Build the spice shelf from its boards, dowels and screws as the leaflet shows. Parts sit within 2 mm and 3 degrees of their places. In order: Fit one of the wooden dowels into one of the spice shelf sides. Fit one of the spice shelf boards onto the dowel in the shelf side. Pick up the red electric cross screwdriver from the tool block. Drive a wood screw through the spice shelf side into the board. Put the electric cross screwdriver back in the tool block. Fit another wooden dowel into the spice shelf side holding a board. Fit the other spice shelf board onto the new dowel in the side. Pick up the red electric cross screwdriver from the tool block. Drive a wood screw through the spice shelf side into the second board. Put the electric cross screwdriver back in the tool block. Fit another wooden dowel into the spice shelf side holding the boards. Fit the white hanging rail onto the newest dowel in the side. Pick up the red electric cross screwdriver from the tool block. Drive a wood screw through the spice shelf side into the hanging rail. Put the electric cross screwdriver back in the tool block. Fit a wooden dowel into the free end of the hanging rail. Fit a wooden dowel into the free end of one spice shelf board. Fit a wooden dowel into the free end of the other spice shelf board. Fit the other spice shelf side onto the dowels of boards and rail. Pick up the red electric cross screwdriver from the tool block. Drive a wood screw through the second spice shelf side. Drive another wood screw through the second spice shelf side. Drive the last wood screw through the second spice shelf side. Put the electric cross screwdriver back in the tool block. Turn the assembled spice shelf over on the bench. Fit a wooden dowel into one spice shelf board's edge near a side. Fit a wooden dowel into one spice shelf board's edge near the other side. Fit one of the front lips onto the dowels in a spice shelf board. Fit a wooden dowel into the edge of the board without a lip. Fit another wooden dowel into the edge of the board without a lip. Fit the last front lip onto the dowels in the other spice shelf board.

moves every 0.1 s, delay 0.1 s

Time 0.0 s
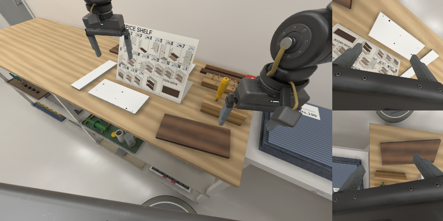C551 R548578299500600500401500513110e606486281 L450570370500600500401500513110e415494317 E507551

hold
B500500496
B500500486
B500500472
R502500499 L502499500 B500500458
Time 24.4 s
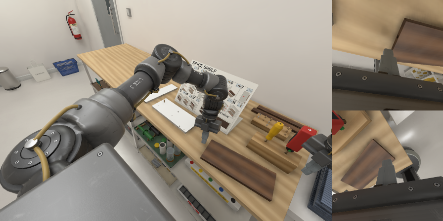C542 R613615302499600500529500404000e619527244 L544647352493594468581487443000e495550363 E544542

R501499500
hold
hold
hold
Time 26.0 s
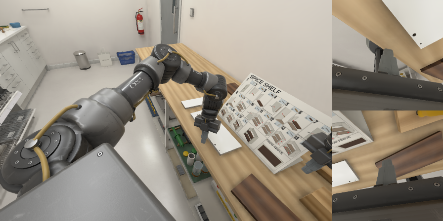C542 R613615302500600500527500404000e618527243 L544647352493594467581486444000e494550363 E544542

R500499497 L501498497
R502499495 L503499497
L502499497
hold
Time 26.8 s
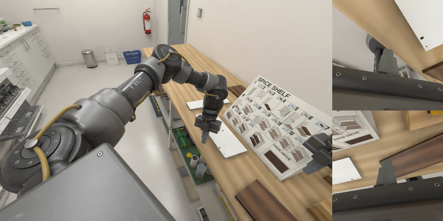C542 R613615303500600500528500404000e619527244 L543647353493594468582487444000e494550363 E544542

E430500
E398500
E376500
E369500
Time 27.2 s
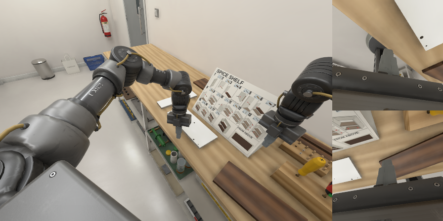C542 R586615334500600500555500417000e609527280 L504647361503594467595487471000e454550356 E526542

E379500
E404500
E440500
hold
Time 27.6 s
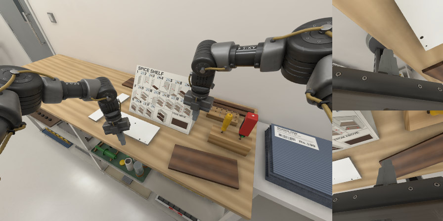C542 R525615363500600500588500453000e571527327 L441647348518594473597487520000e399550320 E498542

hold
hold
hold
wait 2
R502503499500504499500 L507498497501504497500
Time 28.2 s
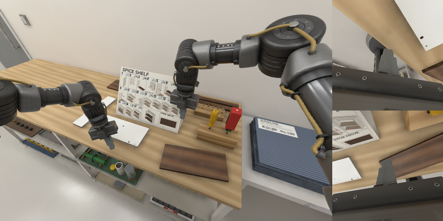C542 R516615365500600500591500459000e564527331 L433647344520594474596487526000e393550313 E494542

R505506497499509498500 L516496494503508494500
R510512493498516497500 L531493489507516488500
R514516490497522495500e499504501 L543491485510522483500
R517520488497527493500e498507502 L551490482512526480500
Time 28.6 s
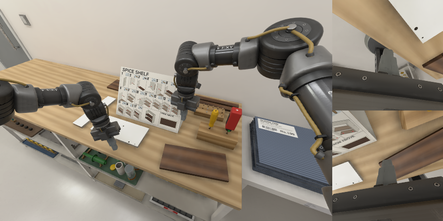C542 R519618363503600498583496445000e565529332 L442645341527593476596474509000e390550312 E494542

R517521488498530492500e498511503 L552491481513526480500
R517523488499531492500e497511503 L555492480516527479500
R516523489499530492500e496511503 L557494480518527479500
R515523489499529491500e495516504 L556495480519526480500
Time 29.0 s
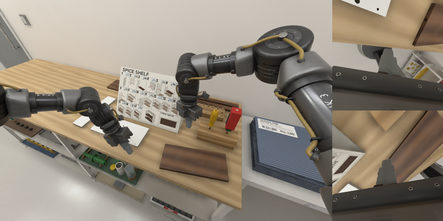C542 R526627358512599492553487416000e564533333 L463641333544588481581452468000e388553311 E494542

R514525490500529491500e494518504 L554496481520525481500
R512526492501529490500e489516503 L552499482520523482500
R511527493502530489500e487519503 L553501481522523482500
R508526494502528489500e487522503 L554502481524522482500
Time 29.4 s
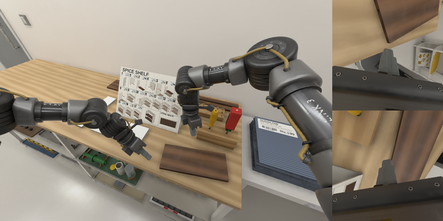C542 R531636355519597486518483403000e561538334 L482641327558580486555448434000e390558312 E494542

R506524495502525490500e489523503 L555504481526522481500
R504518497502519493500e489518501 L554505481527520482500
R503512498502512495500 L552507481528519484500
R501506499501506497500 L551509482528517485500
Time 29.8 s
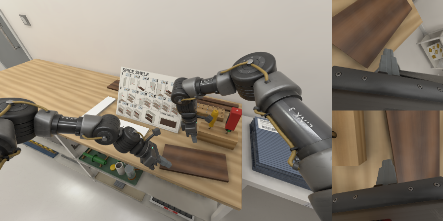C542 R533646353526595481481485403000e556547335 L504642319573567491519467407000e397569314 E494542

L548509483527515486500
L537509487522511489500e522527499
L523506491514507493500
L511504496507503496500
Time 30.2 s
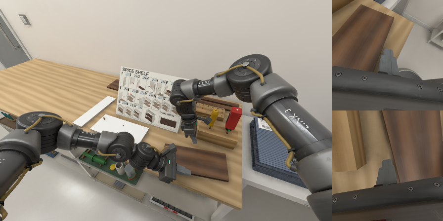C542 R534647353528594480476487404000e555548335 L524645312584554497494504400000e408582315 E494542

hold
R500499500 L500500500
L500500500500500500500
hold
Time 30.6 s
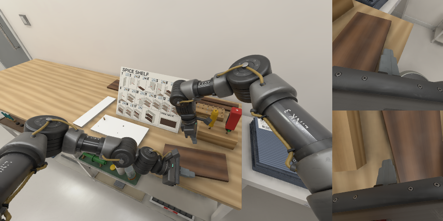C542 R534647353528594480476487404000e555548335 L526646312585552498493508401000e409584314 E494542

hold
R499503500 L500503499
R499508500 L499507499
R499512499 L499512499
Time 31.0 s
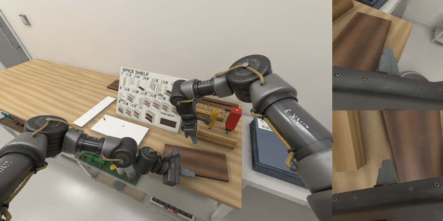C542 R533648353528594480476487404000e555550335 L525647311585552498493508401000e409585314 E494542

R499514499500500501500 L499514500
R499514498 L499514501
R499512496 L500512503
R498507493 L501507506
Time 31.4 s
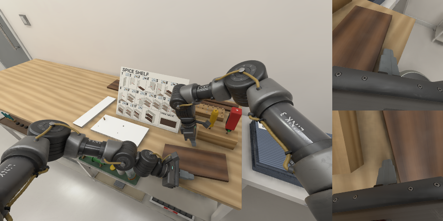C542 R533653352527594480476486404000e555553335 L525652311585552497492507401000e409588313 E494542

R498503491 L502503508
R498500492 L502500508
R499500493 L502500507
R499500494 L501499507
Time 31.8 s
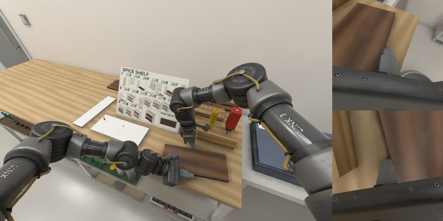C542 R533655350527594481476487404000e555554335 L526654314585552497492507401000e410589313 E494542

hold
L501499507501499500500
hold
hold
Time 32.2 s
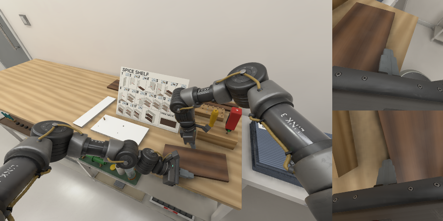C542 R533655350527595482476488404000e556554335 L526654314585553495490506401000e411588313 E494542

hold
R499497495 L500497507502498501500
R498493495498501501500 L499493508
R497485497499503505500 L496484509503501504500
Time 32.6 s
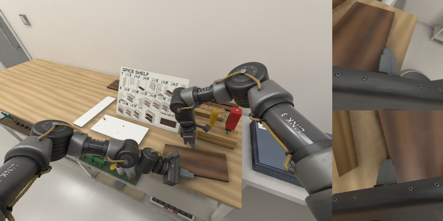C542 R533654350527595482476489404000e556553335 L526653314584554495490506401000e411587313 E494542

R495477498500506509500 L491475512504504508500
R493470500502509515500 L486467515506507514500
R491468501504512519500 L481465517508510518500
R490467503505513522500 L478464519510512520500
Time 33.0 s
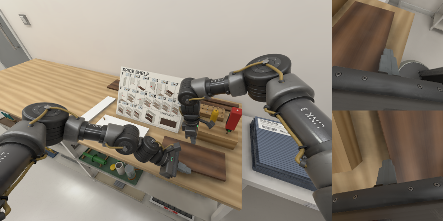C542 R531645351512598485469489406000e566548335 L521644316575565490480508402000e412574317 E494542

R489469502506513523500 L477467520511512521500
R487470503507514523500e557495485 L477469520512512521500e526429501
R486472502508514522500 L477471521513513520500e529432496
R486474501509513521500 L477473520514513519500e529440492
